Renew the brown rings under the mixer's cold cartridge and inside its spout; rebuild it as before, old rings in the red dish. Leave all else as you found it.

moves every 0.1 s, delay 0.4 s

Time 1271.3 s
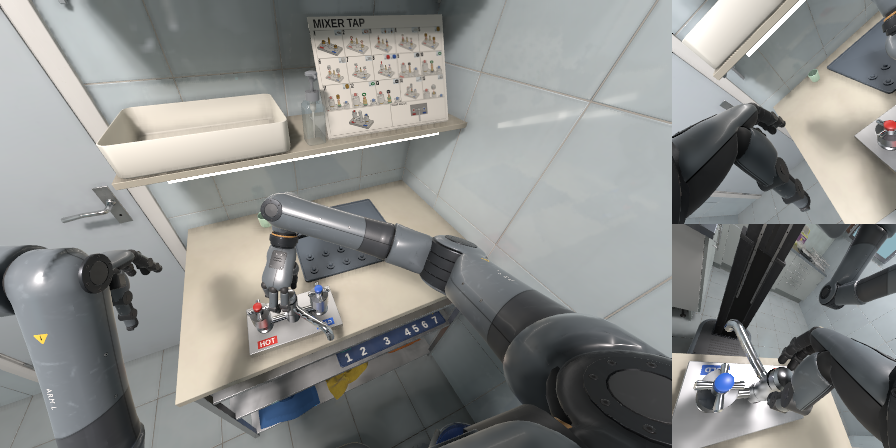C542 R472637332500600500475500403046t517515624i526578625m506578624r487540567e552587317 L408603312500600499526499403096t517513622i529394623m506393625r482393621e431624239

R500500500500501500500i499494500
R501500500500502500500t500505500i499494500m500496500
R501500500500502500500t500504500i499494500m500496500
R500500500500503500500t500499500i499494500m500496500
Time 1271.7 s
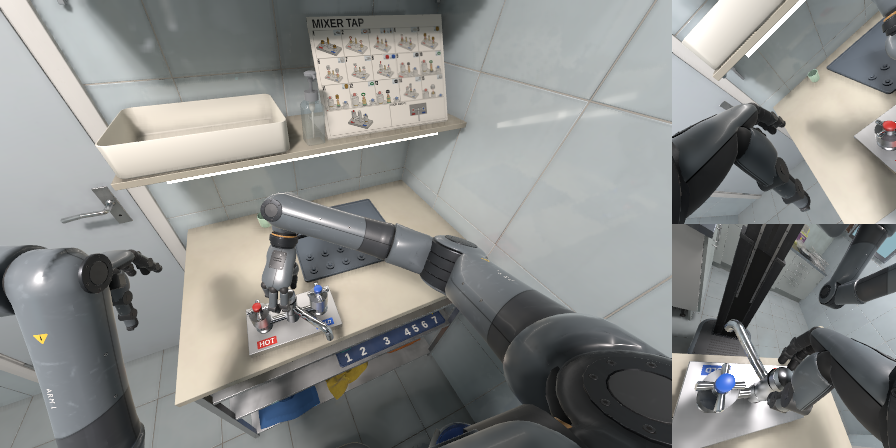C542 R472637332500600500474500403043t517517624i526576625m506576624r487540567e552587317 L408603312500600499526499403096t517513622i529394623m506393625r482393621e431624238

R500500499500504500500i499494500m500496501
R500500499500509500500i500499500m500496501
R500500500500527500500m500495500
R500500501500545500500m500494499
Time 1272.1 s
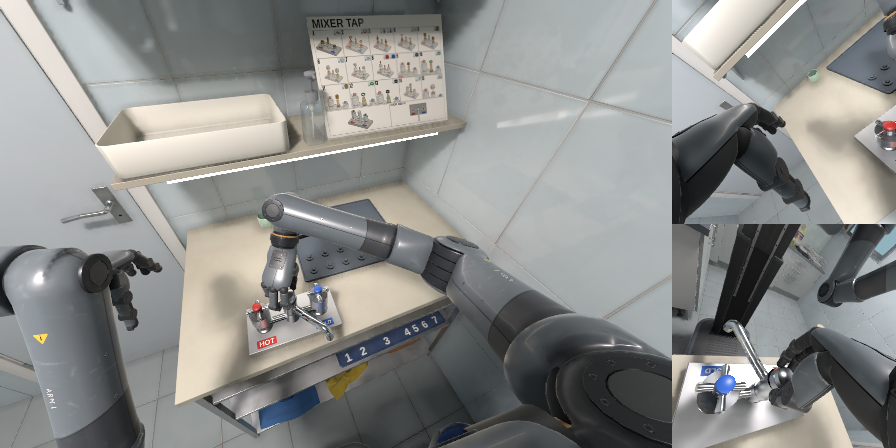C542 R471637332500600500471500404033t517520624i525569625m506571624r487540567e552587317 L408603312500600499526499403096t517513622i529394623m506393625r482393621e430624238

R501500500500553500500t501510499i499493499m500495498r500500499
R501500501500555501500t501518496i499488497m500491496r500500497
R500500501500555501500t502524494i499485496m500487495e535519473
R500500501500555501500m500487494r500500497
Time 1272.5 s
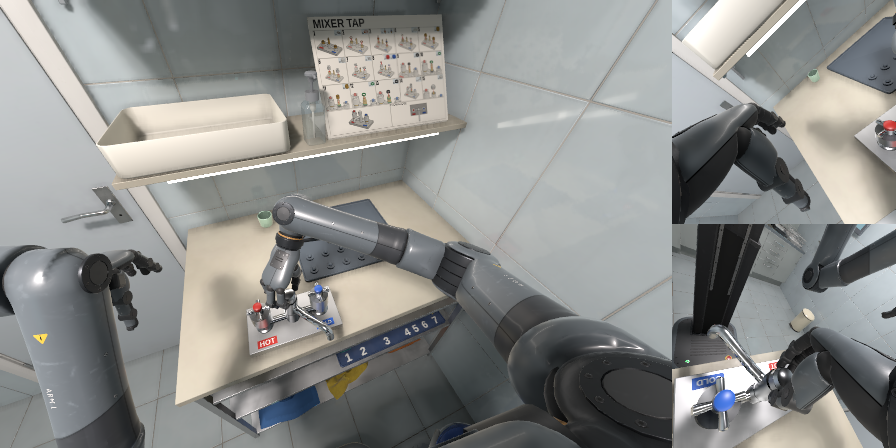C542 R471637332501600500437501422033t517518624i525568625m506568625r487540567e562591314 L408604312500600499526499403096t517513622i529394623m506393625r482393621e431624239

R500500502500555500500r500500497e514526470
R500500502500555500500r500500497
R501500502501556500500m500487495r500500497
R501500502501556500500r500500497
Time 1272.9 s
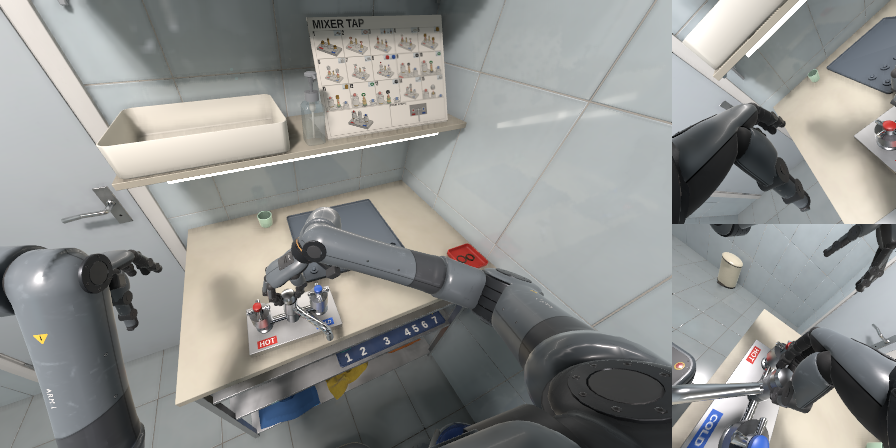C542 R471638332501600500400501493027t516523623i525565625m506568625r487541563e576599303 L408604312500600499526499403096t517513622i529394623m506393625r482393621e431624238

R501500502501556500500
R501500501501556500500r500501498
R501500501500555499500
R501500501500554499500
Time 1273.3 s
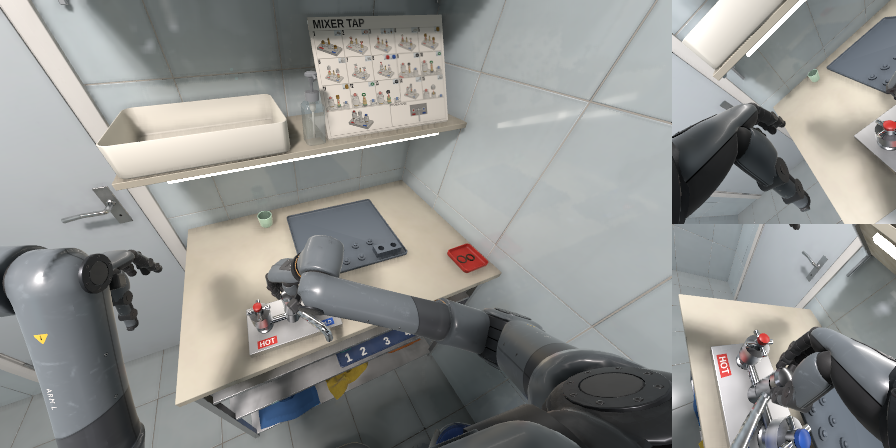C542 R471638332500600499427501568027t517523623i525565625m506568625r487541560e572612291 L408604312500600499526499403096t517513622i529394623m506393625r482393621e431624238

R501500500500550499500r500501499
R501499500500546500500
R501499500500534500500e459499483
R500499499500516499500
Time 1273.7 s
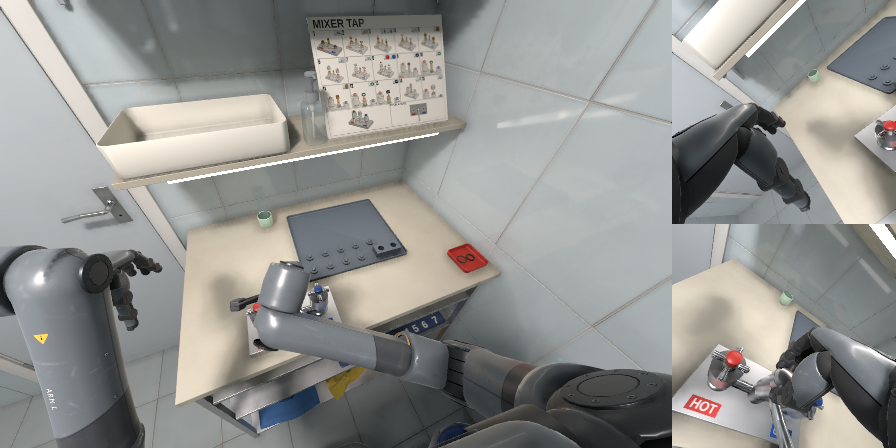C542 R471638333500600499501501600027t517523623i525565625m506568625r487542558e551620282 L408604312500600499526499403096t517513622i529394623m506393625r482393621e431624238

R500499499500504499500t502518495i499489496m500489496r500501499
Rt502520495i499488496m500488496
Rt502522494i499487496m500488495
Rt501511498i500494498m500494498
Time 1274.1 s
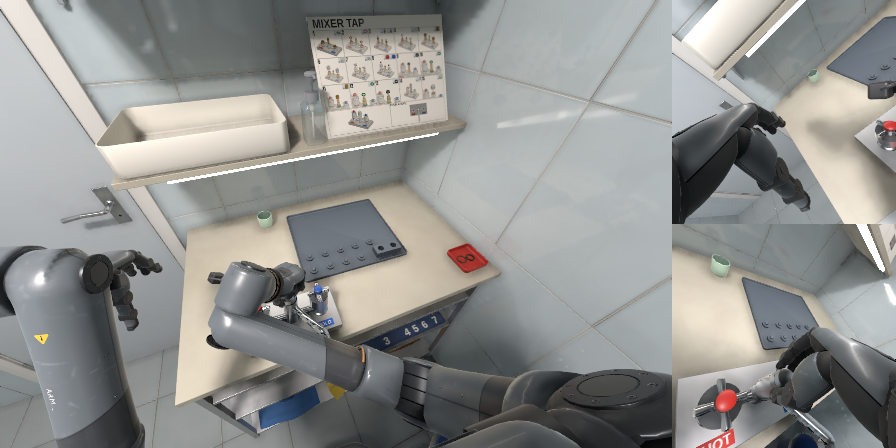C542 R471638333500600500549500587027t517523623i525565625m506568625r486542557e535621276 L408604312500600499526499403096t517513622i529394623m506393625r482393621e431624238

Rt500501500i500500501m500501500r500499501
R500499498500498500500t500499500i500501500
R500500499500497500500t500498500i500501500m500501500
R500500499500496500500t500498500i500501500m500501500
R500500499500495500500t500497500i500502500m500502500
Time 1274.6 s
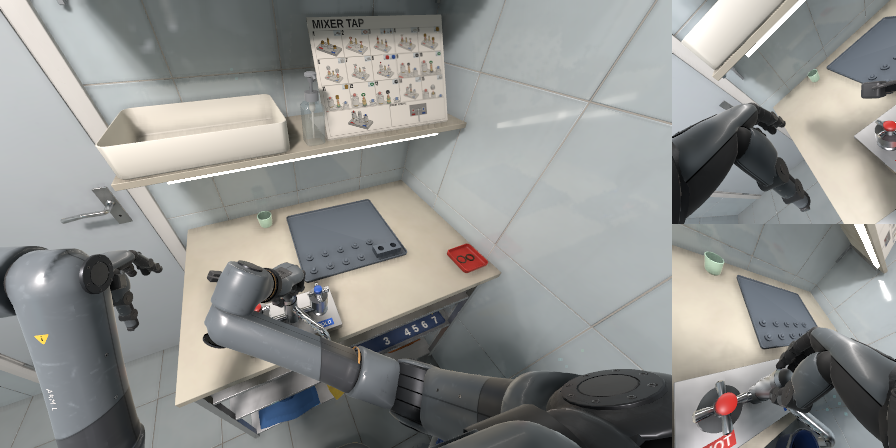C542 R471638333500600500549500587029t517522623i525566625m506568625r486543556e535620276 L408604312500600499526499403096t517513622i529394623m506393625r482393621e431624238

R500500499500482500500t500493500i501512499m500509499r500499503
R500500500500463500500t500495500i501512498r500499505
R501500500500450500500t500498500i501507499m500505499r500499505e554499516
R502500499500445500500i500501500r500499506
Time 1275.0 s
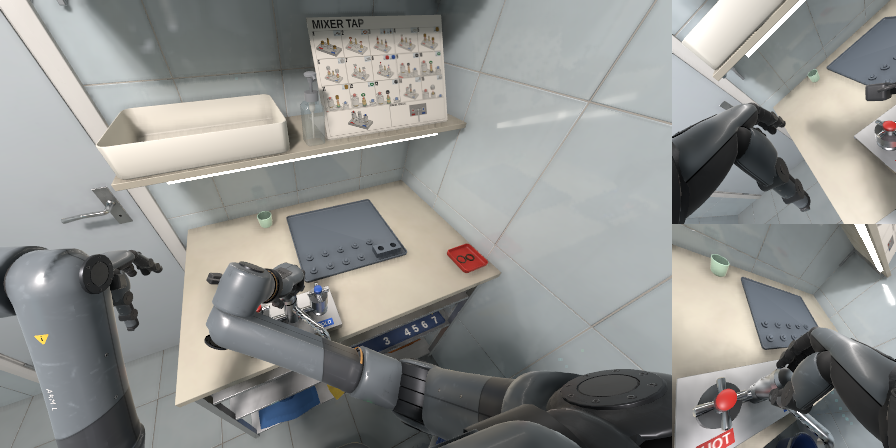C542 R470638333500600500544500590034t517519623i525569626m506571625r486542557e536621277 L408604312500600499526499403096t517513622i529394623m506393625r482393621e431624238

R502499499500445500500t500501500e554487518
R500499499500445501500i500499500r500500503
R500499499500445501500i500499500r500500502
R500499499500444501500
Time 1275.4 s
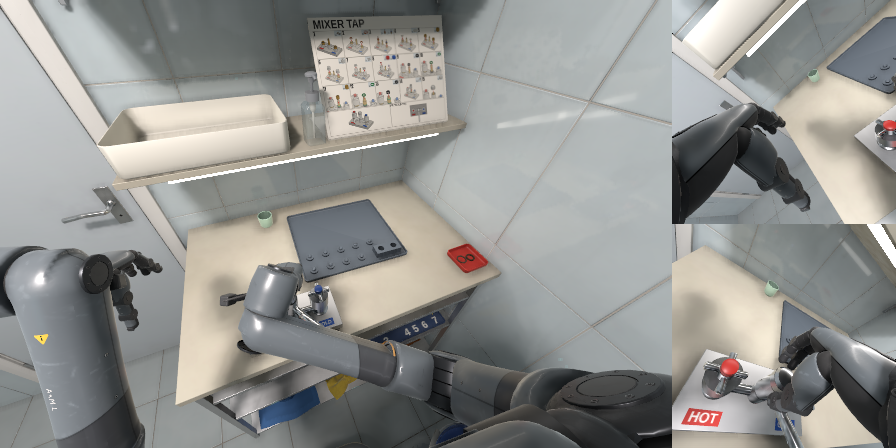C542 R471638333501600500479500598047t517515623i526579624m506578624r487541563e556620282 L408604312500600499526499403096t517513622i529394623m506393625r482393621e430624238

R501499499499445501500
R501499500499445501500
R501499501500445500500
R501498502500445500500e484474532
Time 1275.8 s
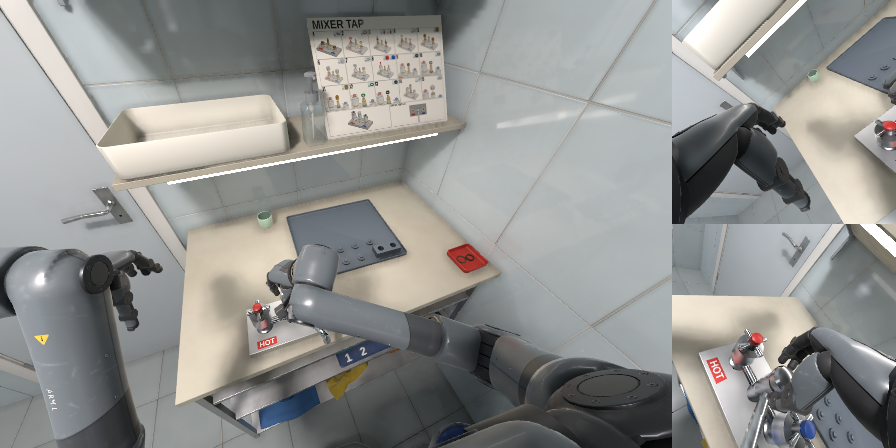C542 R471638332501600501413501550046t517516623i526578624m506578624r487540567e574611292 L408604312500600499526499403096t517513622i529394623m506393625r482393621e431624238

R500498501499445500500
R499498500499445501500
R500498500499445500500
R500499500499444499500e453476521
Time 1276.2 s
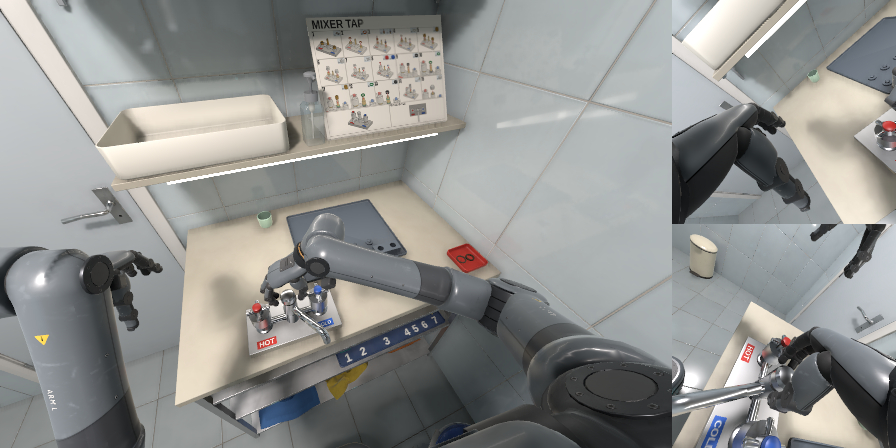C542 R471638332501600501405502470045t517516623i526577625m506578624r487540567e573597306 L408604312500600499526499403096t517513622i529394623m506393625r482393621e430624238

R500498500499457500500
R499498500499479500500
R500499500
hold
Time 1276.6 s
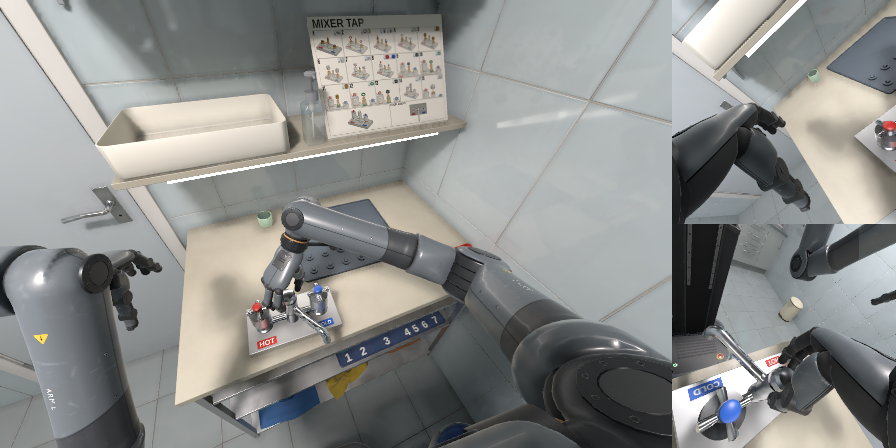C542 R472638332500600501458501409045t517516623i526577625m506578624r487540567e556588316 L408603312500600499526499403096t517513622i529394623m506393625r482393621e430624238

hold
hold
Rt500503500i500498500m500498500
R500500500500501500500t500505500i500495500m500496500
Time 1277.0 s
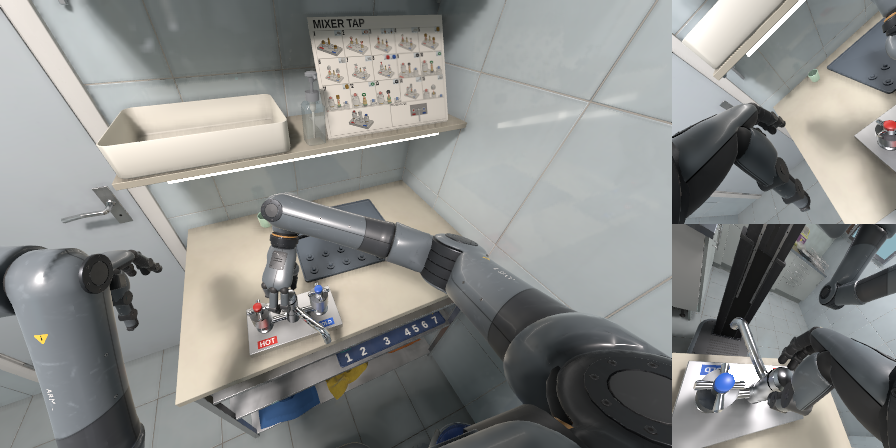C542 R472638332500600500475500403045t517516623i526577625m506578624r487540567e552586318 L408604312500600499526499403096t517513622i529394623m506393625r482393621e430624238

Rm500496500
R501500500500502500500t500504500i500495500m500496500
Rt500504500i500496500m500496500
R499500499500503500500t500504500i500496500m500496500
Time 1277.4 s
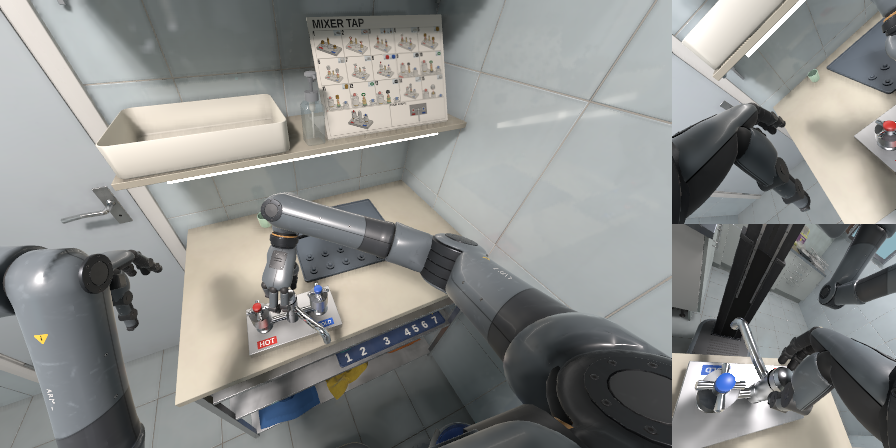C542 R472638332500600500474500403041t517518624i526575625m506576624r487540567e552586317 L408604312500600499526499403096t517513622i529394623m506393625r482393621e431624238

R499500499500505500500t500499500i500496500m500496500
R500500499500509500500i500496500m500496500
R500500499500526500500i500495500m500496500
R500500500500545500500t500505500i500499500m500499500
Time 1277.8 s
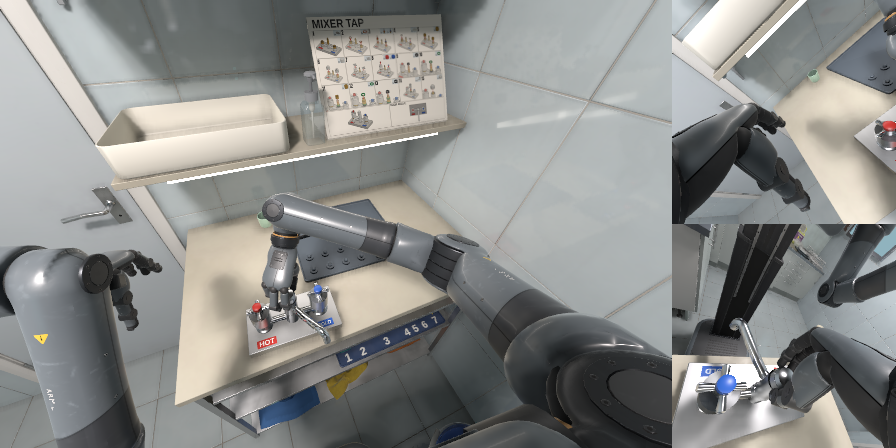C542 R472638332500600500471500404033t517521624i526570624m506571624r487540567e552587317 L408604312500600499526499403096t517513622i529394623m506393625r482393621e430624238

R500500500500553500500t501514498i500496499m500497499r500500498
R500500501500555500500t502521495i499492497m500492497r500500497
R499501501500555500500t503523493i499489496m500488495r500500497
R499501501501555501500t503521494i499488496r500500497
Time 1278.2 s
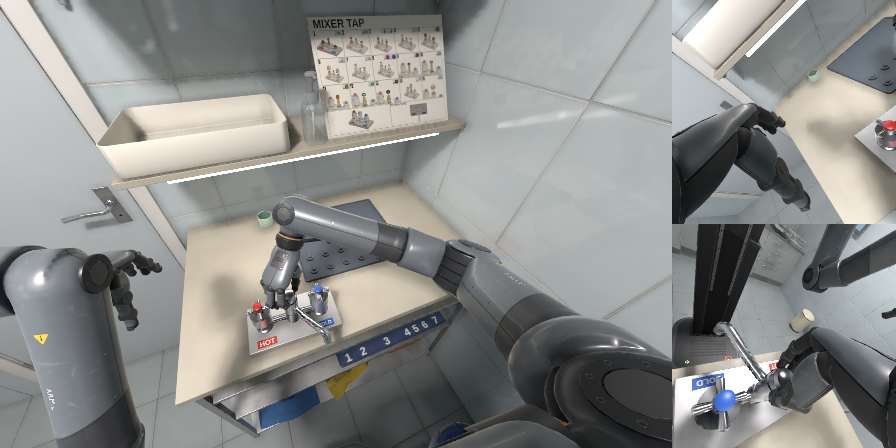C542 R472638332501600500437500422031t517520624i525567625m506569625r487540567e562590314 L408604312500600499526499403096t517513622i529394623m506393625r482393621e431624238

R499500501501555501500t502522494i499486496m500486495r500500497
R500500501500555500500i499487497r500500497e501531470
R500500502500555500500r500500497
R500500502500555500500
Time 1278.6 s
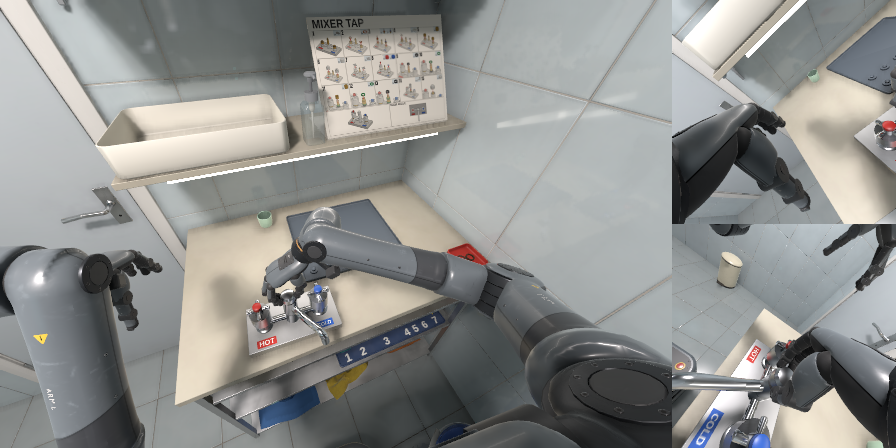C542 R471638332501600500400501493027t517524623i525567624m506569624r487540563e577597305 L408604312500600499526499403096t517513622i529394623m506393625r482393621e431624239

R500500502500555500500r500501497
R500500502501555500500
R501500502501556499500
R501500502500554499500r500501499
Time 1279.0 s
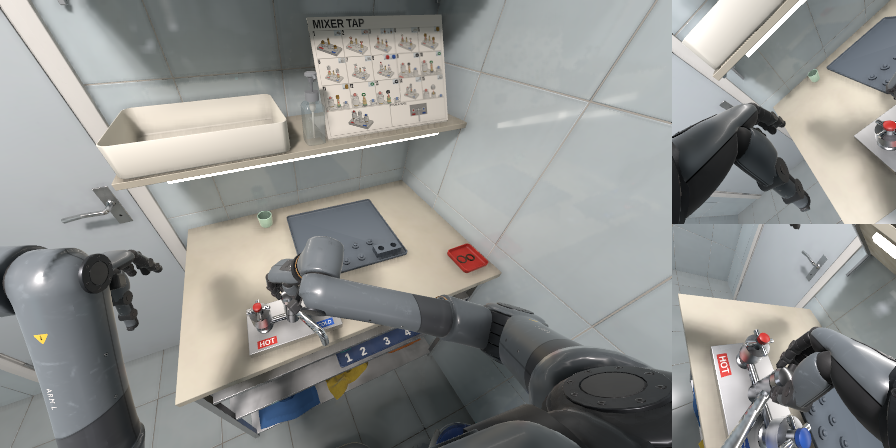C542 R471638332500600499427501569027t517524623i525566625m506569624r487540560e573611293 L408604312500600499526499403096t517513622i529394623m506393625r482393621e431624238

R501500501500545500500
R501500500500536500500e464501493
R500499500500531500500e464500488
R500499500500523499500e466503477
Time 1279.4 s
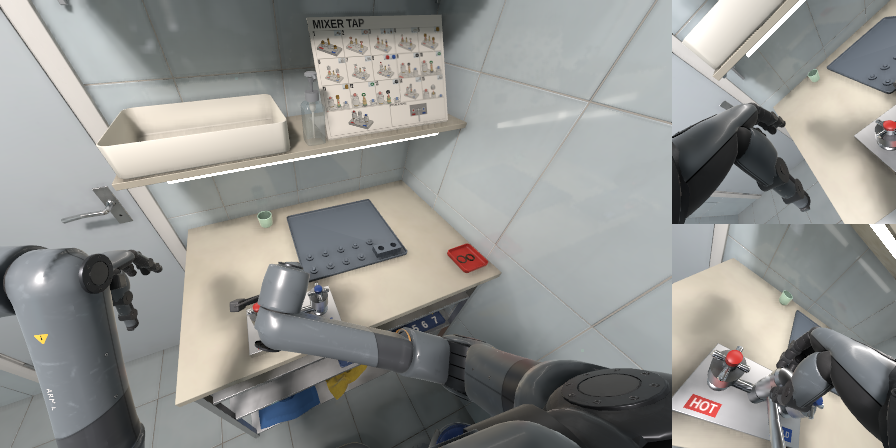C542 R471638333500600499501501600027t517523623i525566625m506568624r487542557e552619284 L408604312500600499526499403096t517513622i529394623m506393625r482393621e431624238

R500500499500511499500
hold
hold
hold
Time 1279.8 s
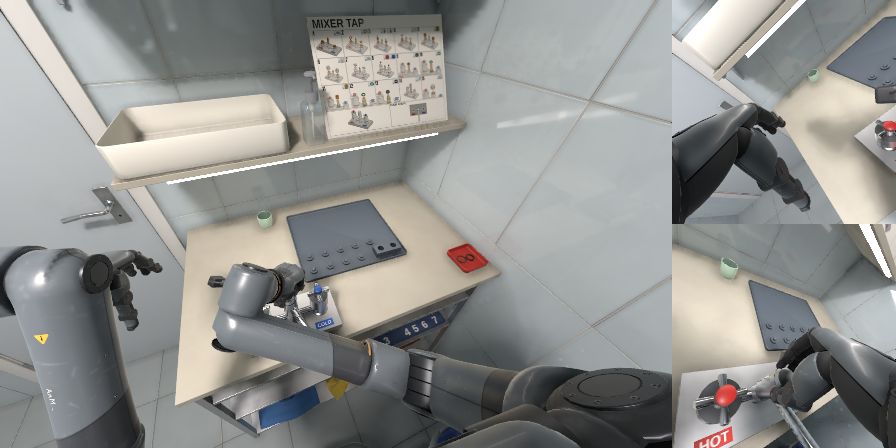C542 R470638333500600500547500588027t516523623i525566625m506568624r487542557e536620277 L408604312500600499526499403096t517513622i529394623m506393625r482393621e430624238

Rt501512497i500494498m500493498
Rt500501500i500499500m500499500
R501499499500498500500t500499500i500501500m500501500
R501500499500497500500t500498500i500501500m500501500
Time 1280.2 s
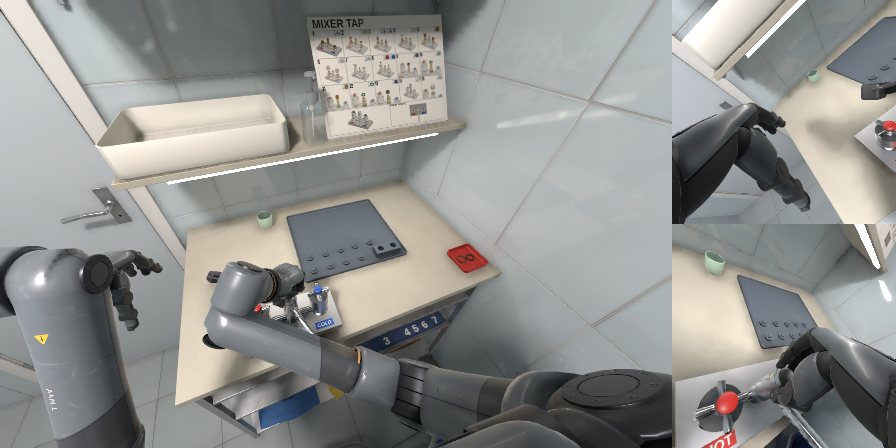C542 R470638333500600500549500587027t516523623i525566625m506569624r487542557e535620276 L408604312500600499526499403096t517513622i529394623m506393625r482393621e431624238

R500500499500494500500t500498500i500502500m500502500
R500500500500489501500t500498500i500502500m500502500
R501500500500472501500t500494500i501510500m500508500r500499504
R500500500500455500500t500495500m500506500r500498506e547502511
R501500499500446500500i501506500r500498506e556495518
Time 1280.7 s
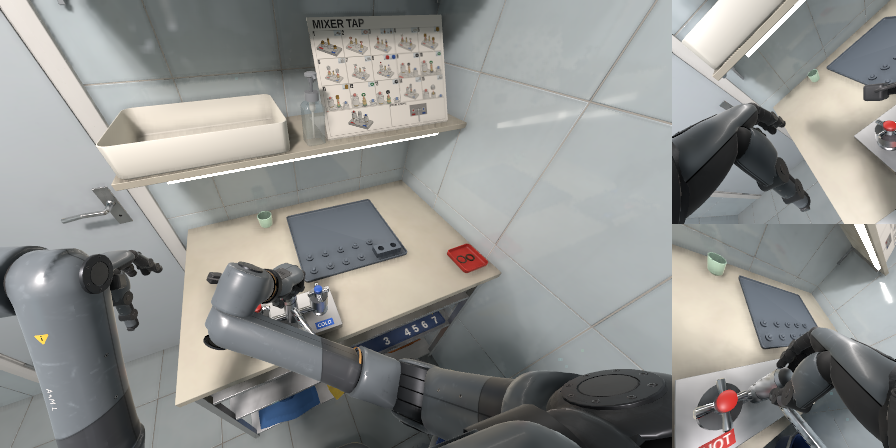C542 R471638333501600500546500589032t516521624i525569625m506571625r487542557e536621277 L408604312500600499526499403096t517513622i529394623m506393625r482393621e431624238

R501500499500444500500r500499505
R501499498500444500500t501500500r500500504
R500499498500445501500e545480521
R500499499500445501500
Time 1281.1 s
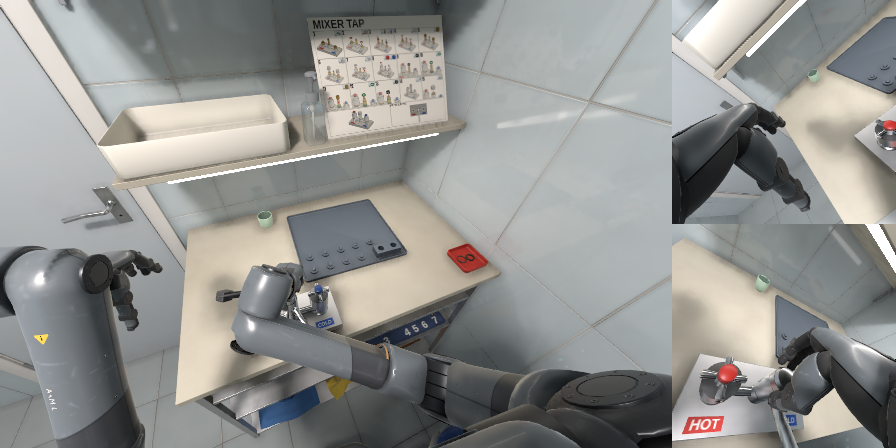C542 R471638333501600500489500599045t516516624i526578625m506577625r487540562e553621281 L408604312500600499526499403096t517513622i529394623m506393625r482393621e431624238

R501499500500445501500
R501499499500444501500
R501498500499444501500
R501498501499445500500e490471533
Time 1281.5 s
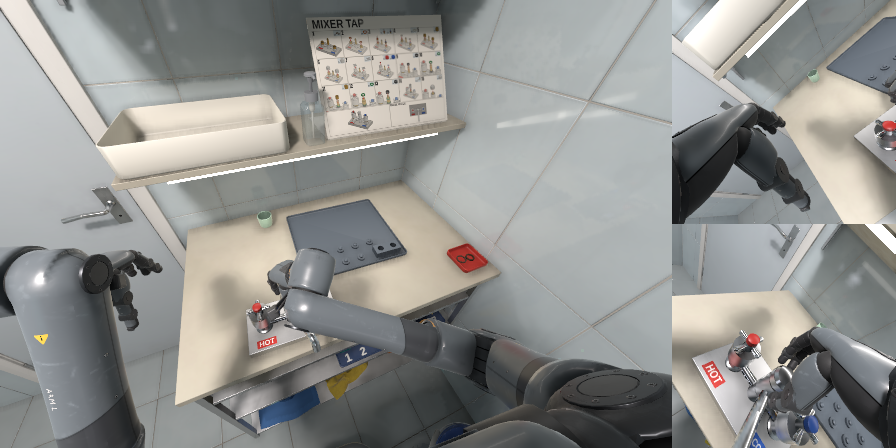C542 R471638332501600500419501559045t517516624i526578625m506578625r487540566e572612291 L408604312500600499526499403096t517513622i529394623m506393625r482393621e431624238

R500498501499445501500
R499498500499445501500
R500498500500444500500
R500498500500444500500
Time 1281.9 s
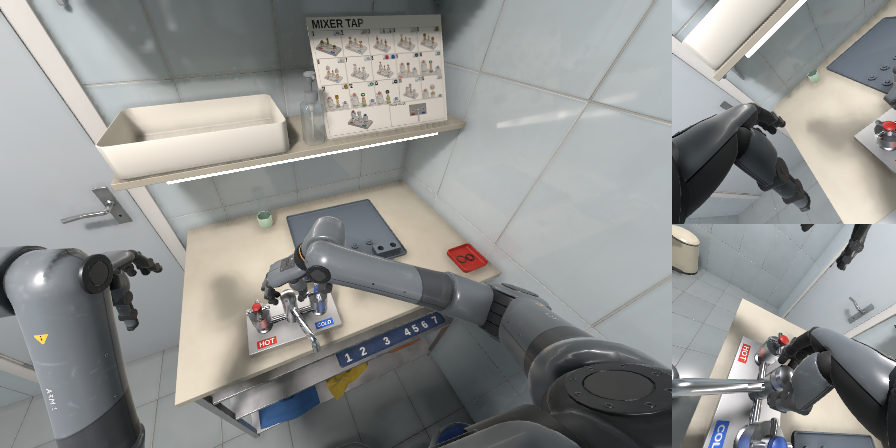C542 R471638332501600501402501480045t517516624i526578625m506578625r487540566e575598305 L408604312500600499526499403096t517513622i529394623m506393625r482393621e430624238

R500498500499448500500e456477518
R500498500499468500500
R500498500500489500500
hold
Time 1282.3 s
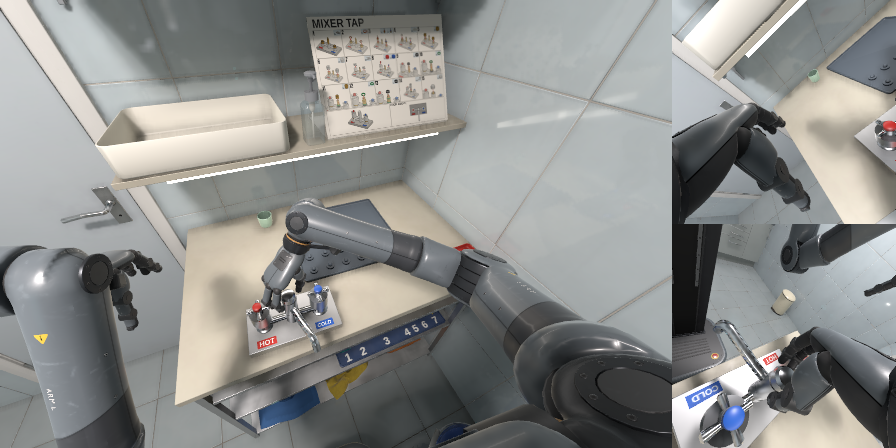C542 R472638332500600501448501414045t517516624i526578625m506578625r487540566e559590315 L408603312500600499526499403096t517513622i529394623m506393625r482393621e430624238

R501500500
Rt500503500i500497500m500497500
Rt500505500i499494500m500494500
Rt500505500
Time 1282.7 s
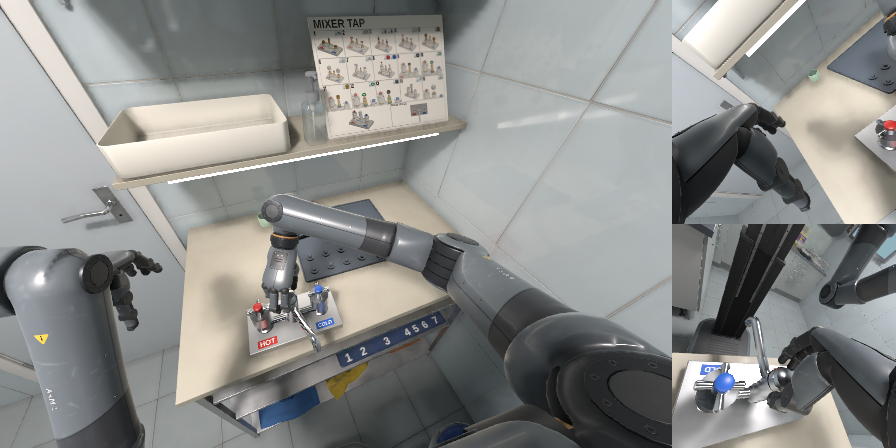C542 R472638332499600500475500403045t517516624i526578625m506578625r487540566e552586318 L408604312500600499526499403096t517513622i529394623m506393625r482393621e431624238

Rt500505500i499494500m500494500
Rt500504500i499494500m500494500
Rt500499500i499494500m500494500
Ri499494500m500499500
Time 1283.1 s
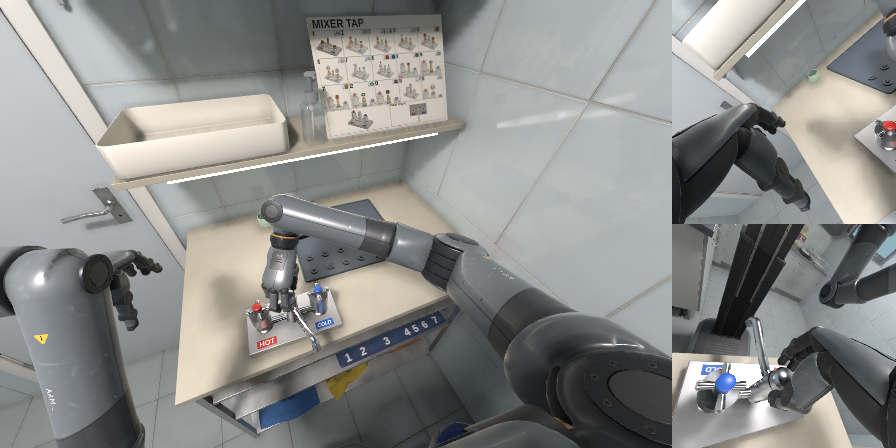C542 R472638332500600500475500403037t517519624i526573625m506573625r487540566e552586318 L408604312500600499526499403096t517513622i529394623m506393625r482393621e431624238

Rt500509498i500495498m500495498
Rt502527493i499489496m500488495r500500498
Rt503535489i499485495m500485494r500500497
R500499500500503500500t503532489m500485494
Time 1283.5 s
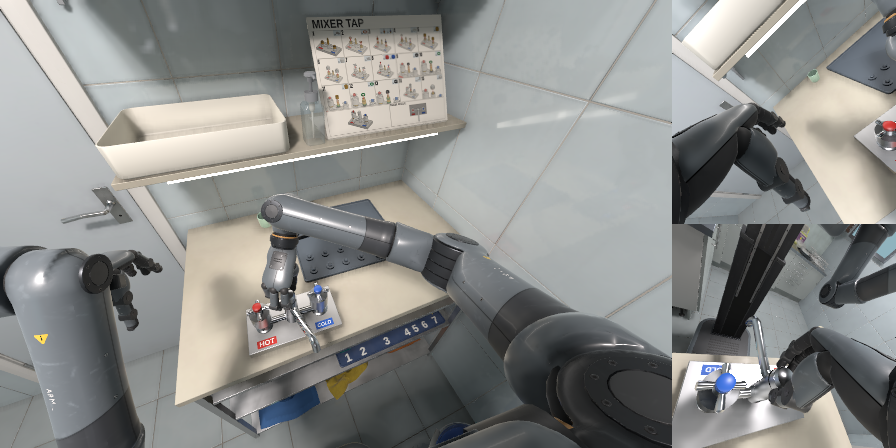C542 R471638332500600500475500403032t517519624i525567625m506568625r487540566e552586318 L408604312500600499526499403096t517513622i529394623m506393625r482393621e430624238

R500499500500521500500i499484495m500484494r500500497
R499500499500541500500r500500497
R499500499500550500500t504535487i499482494m500482492
R499500500500551500500t504533489i499483495m500483493r500500497
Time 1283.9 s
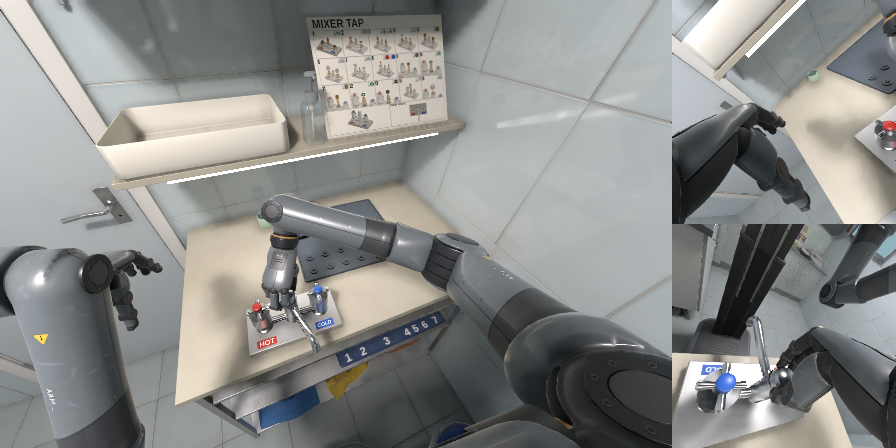C542 R472638332500600500473500404027t517523623i525566625m506568625r487540564e552586317 L408604312500600499526499403096t517513622i529394623m506393625r482393621e430624238

R499500500500551500500t505537486i498481494m500481492
R499500501500552500500t506541483i498479492m500479490r500501497
R500500501500552501500t506542481i498478491m500478489
R500500501500551501500e511525473
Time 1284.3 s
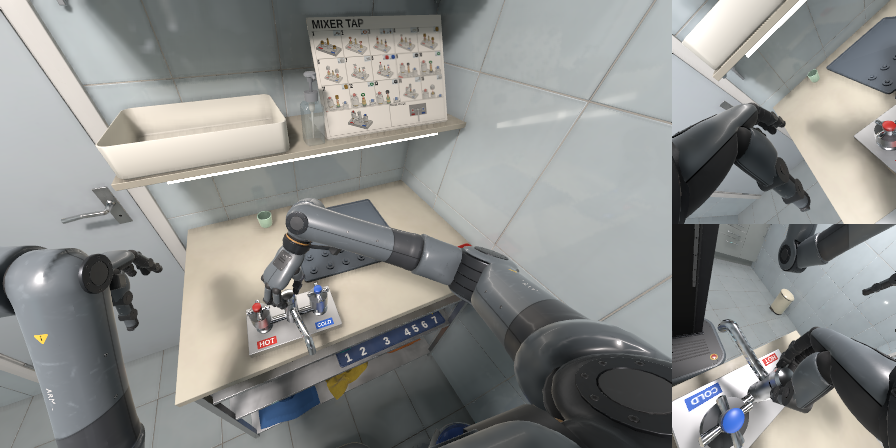C542 R471638332501600500418501443027t516523623i525566625m506568625r487540560e568592312 L408604312500600499526499403096t517513622i529394623m506393625r482393621e430624238

R499500502500551500500r500501499
R500500502500552500500
R500500502500552500500
R500500502500551500500
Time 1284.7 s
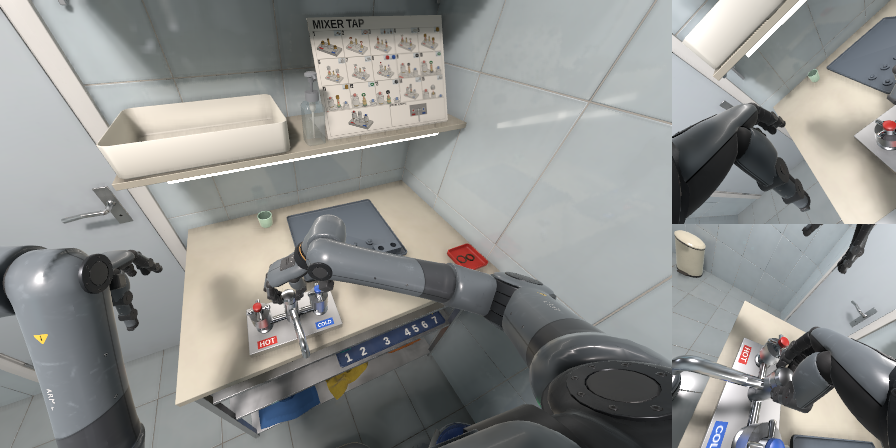C542 R471638332500600500401500516026t516524623i525565625m506568625r487541558e579600301 L408604312500600499526499403096t517513622i529394623m506393625r482393621e431624239

R501499502500543500500
R501499502501535499500
R501499501501531499500
R501499501500528500500t507536486i499482494m500480492r500501499
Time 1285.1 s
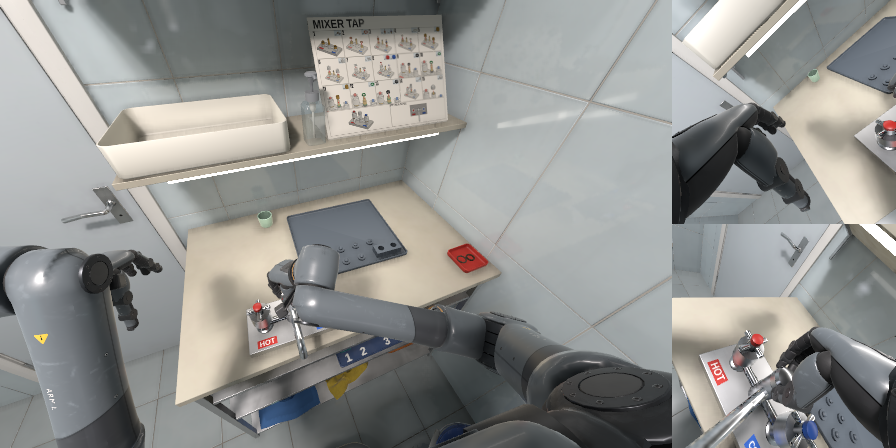C542 R471638332500600499441500580026t516524623i525566625m506568624r487542557e570613290 L408604312500600499526499403096t517513622i529394623m506393625r482393621e431624238

R501499501500517500500t507534487m500481492
Rt506534488i499483494
Rt506535487i499482494
Rt506539484i498480492m500480491
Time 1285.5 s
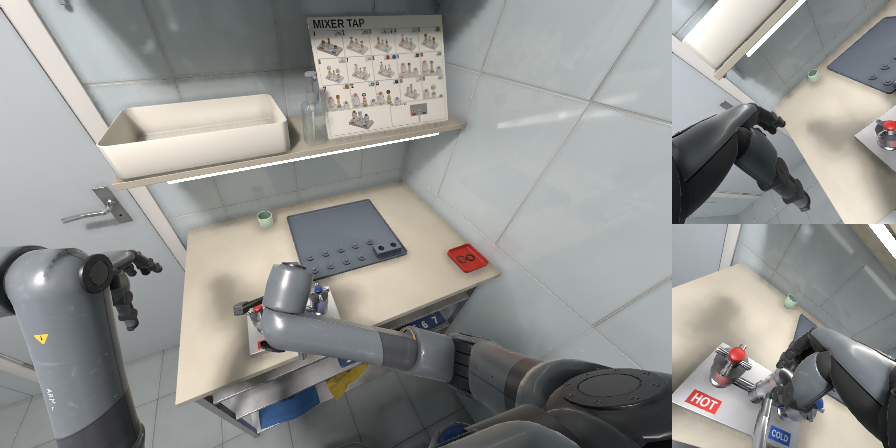C542 R471638332500600500485500599026t516524623i525565625m506568625r486542557e558618286 L408604312500600499526499403096t517513622i529394623m506393625r482393621e431624238

R501499500500502500500t507542481i498478491m500478490
R501499500500511500500
R501499501499520500500
R501499501499524500500
R501499500500524500500
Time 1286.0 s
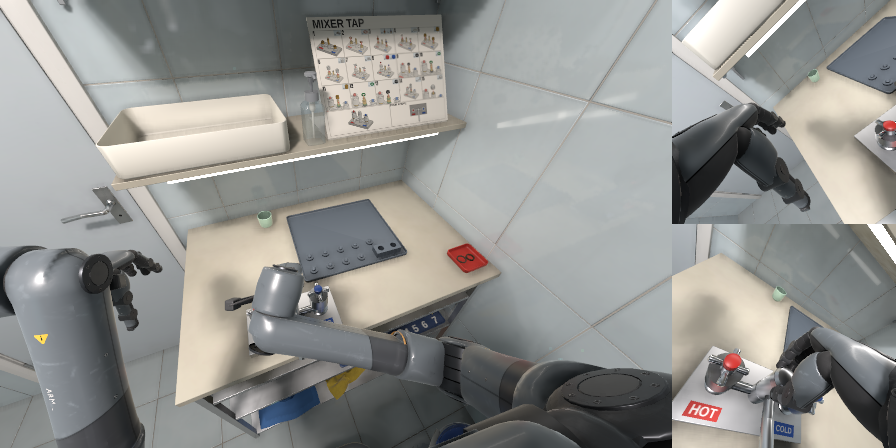C542 R470638332500600500490500600026t516524623i525566625m506568625r486543556e556619285 L408604312500600499526499403096t517513622i529394623m506393625r482393621e431624238

R502499500500515500500
R502499499500506499500
R502499499
hold
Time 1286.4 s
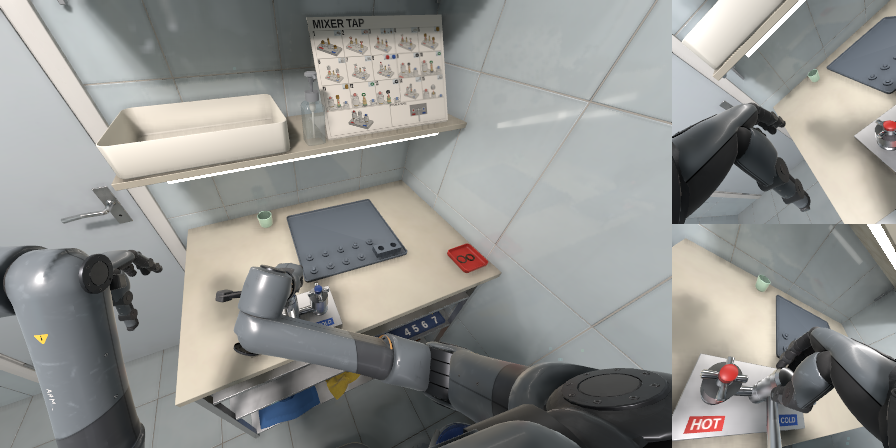C542 R470638333500600500519500598026t514524623i525565624m506568625r486543556e546620282 L408604312500600499526499403096t517513622i529394623m506393625r482393621e431624238

Rt511542481i498480492m500477489e504498505
Re510492518
Re514485529
Re515480533
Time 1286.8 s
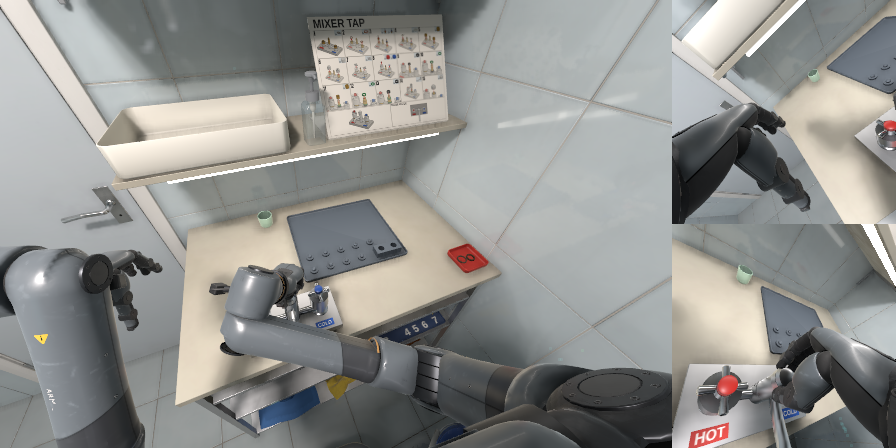C542 R470638333500600500528500596026t514524623i525565624m506568625r486543556e544620282 L408604312500600499526499403096t517513622i529394623m506393625r482393621e431624238

Re514477534
Re512475533
Re510472532
R502500499e508469531
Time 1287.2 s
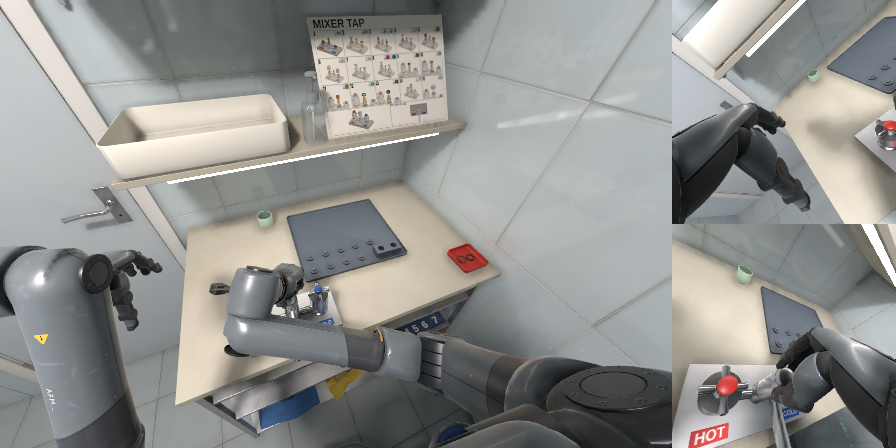C542 R470638333500600500528500596026t515524623i525565624m506568625r486543556e549614293 L408604312500600499526499403096t517513622i529394623m506393625r482393621e431624238

R502500499499500500500t511542481i498479492e506466529
Re504464527
Re501463525
R502500498e499460524
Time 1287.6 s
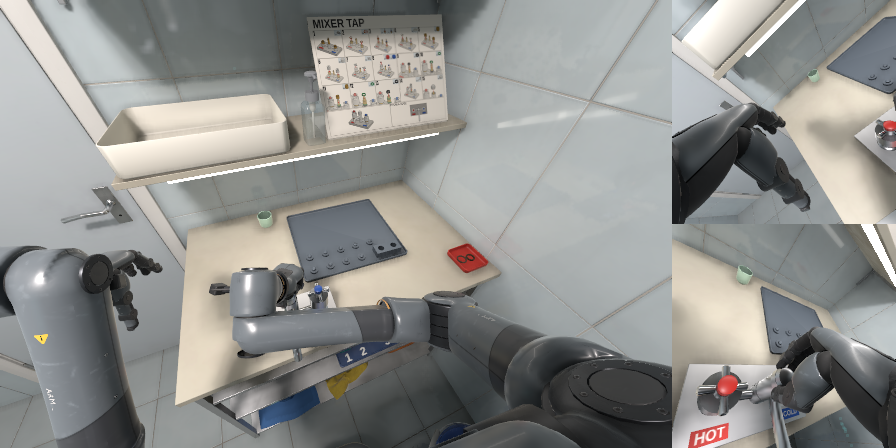C542 R470638333500600501528499596026t515524623i525565624m506568625r486543556e553602306 L408604312500600499526499403096t517513622i529394623m506393625r482393621e431624238

Re496459521
R503500498e494458518
Re492455516
R503501498499501499500e489454513
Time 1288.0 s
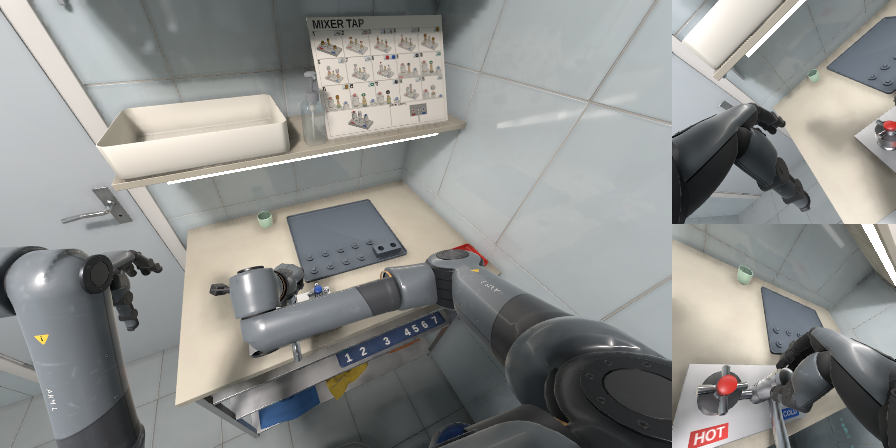C542 R470638333500600501527500596025t517524623i525565624m506568625r486543556e554586317 L408604312500600499526499403096t517513622i529394623m506393625r482393621e431624238

Re486456509
Re485454506
Re481455503
R504501498499504499500e481463499
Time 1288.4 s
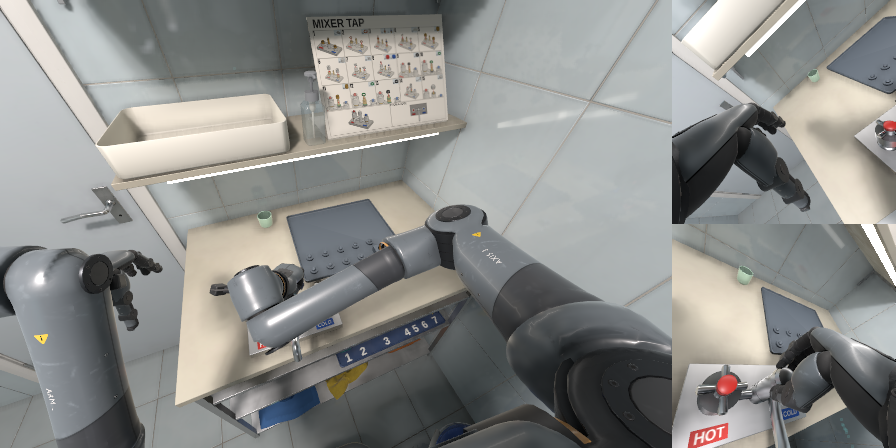C542 R470638333499600501527500596025t518524623i525565624m506568625r486543556e550567324 L408604312500600499526499403096t517513622i529394623m506393625r482393621e431624238

R504501499499514499500e482482498
R504501499499523500500
R504500498499526500500
R504501498499523499500
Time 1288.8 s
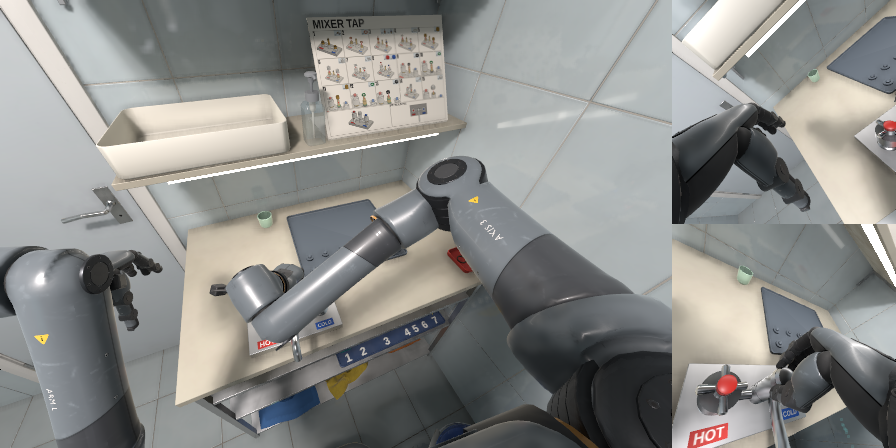C542 R470638333499600501528500596025t518524623i525565624m506568624r486543556e542549326 L408604312500600499526499403096t517513622i529394623m506393625r482393621e431624238

R504501497499514499500
hold
R506501496i499482493m500475489
L503499499
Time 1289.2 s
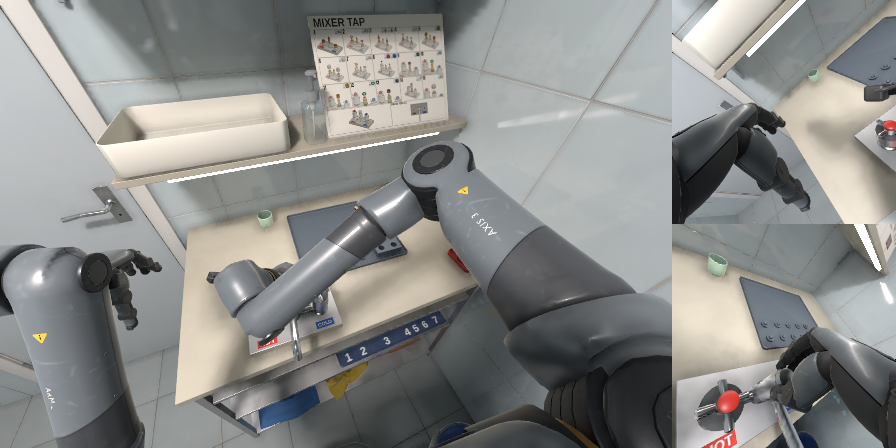C542 R470637333499600501555500584025t516524623i525563624m506568625r486543556e537551325 L409603312500600499526499403096t517513622i529394623m506393625r482393621e431624238

R506500496t508529491i499488496m500483494
R505499496t502507499i500497499m500496499
Rt500499500i500501500m500501500
R504499496t500499500i500501500m500501500 L501498498
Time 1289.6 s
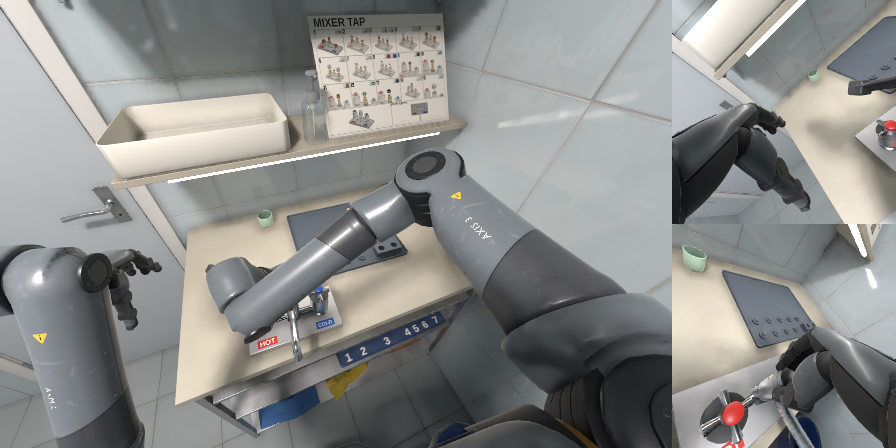C542 R470637333499600501560500580025t514524623i525563624m506569625r486543556e536551324 L409603312500600499526499403096t517513622i529394623m506393625r482393621e431624238

R503499496499501500500t500499500i500501500m500502500
R502500497499499500500t500499500i500501500m500502500 L501499499
R502500498499498499500t501495499i501507499m500506499r500499503
R502500498499496499500t502492500i501513500m500509500r500499505
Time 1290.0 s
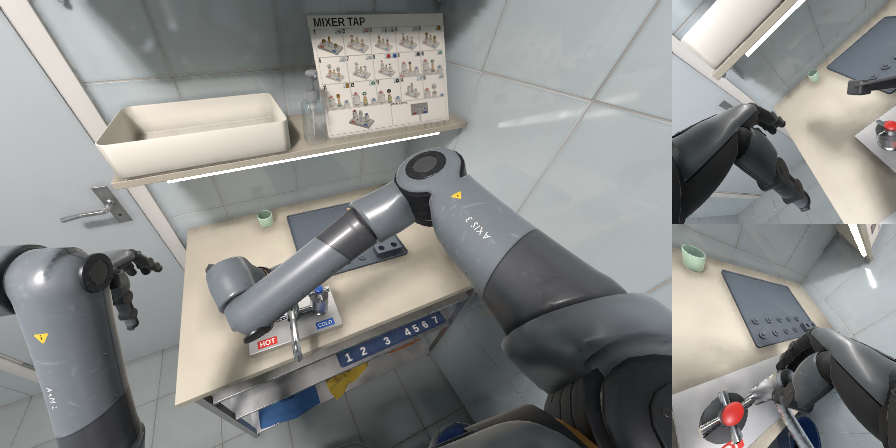C542 R470637333500600500561500579030t514522623i525565624m506571625r486543556e536551324 L409603312500600499526499403096t517513622i529394623m506393625r482393621e431624238

R502500498500488500500t502494500i501513499m500506499r500499505
R501501499500471500500t502498500i501506500m500502500r500499505e516484503
R500501500499455500500t501500500i500501500r500499505
R500500499499449500500i500498500r500499504e533479502
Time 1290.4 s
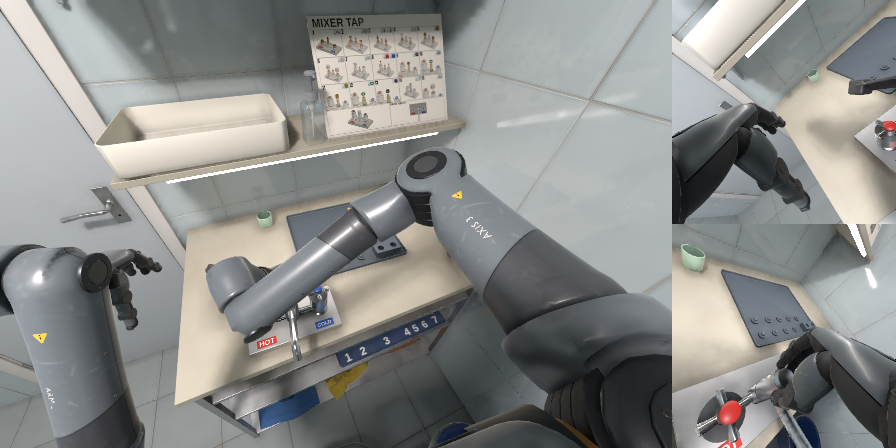C542 R470637333500600500559500581038t514518623i526571624m506575625r487542558e536551325 L408603312500600499526499403096t517513622i529394623m506393625r482393621e430624239

R501500499499448500500i500499500r500499503
R501500499499448501500e539482498
R501500499500454501500
R501500499500474500500
